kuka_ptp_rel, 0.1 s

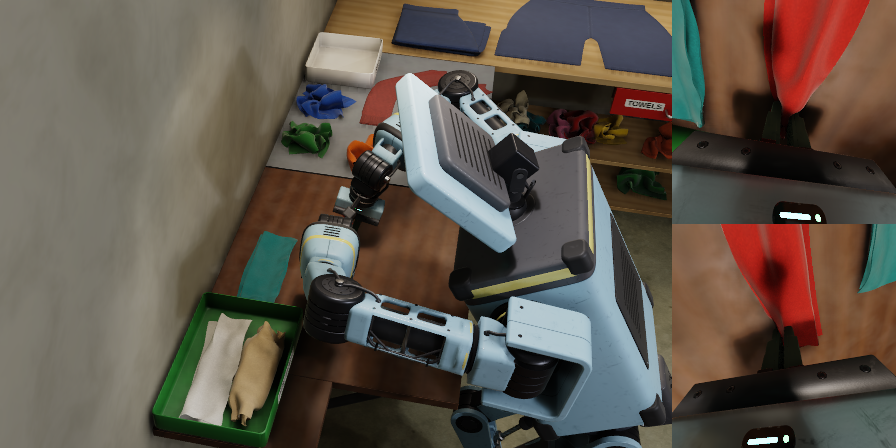R joints 125 62 -106 124 -107 72 -24, 467 -271 22, 22 3 -97, 98 0 22, 4. L joints 127 1 -108 88 -87 71 -4, 480 -63 13, 8 -2 -100, -100 0 -8, 10. Torso joints 353. Base. Camera 231 1203 1387, 13 -73 -67, -98 -20 3

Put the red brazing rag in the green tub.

R: PTP_REL {A1 0.67, A2 0.04, A3 0.62, A4 -0.07, A5 1.05, A6 0.75, A7 -0.42}
R: GRIP(6.1)
L: PTP_REL {A1 0.80, A2 0.25, A3 0.48, A4 0.56, A5 0.12, A6 0.35, A7 0.24}
L: GRIP(4.9)
